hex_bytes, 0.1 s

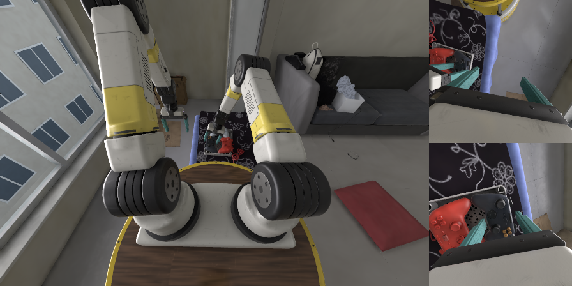R -25 755 697, -29 96 3, -95 -30 8, 80. L -221 580 626, 0 100 0, -100 0 2, 110. Camera 840, 0 75 67, 100 0 0

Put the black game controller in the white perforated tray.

81381370D80080080046A800800800800800800000
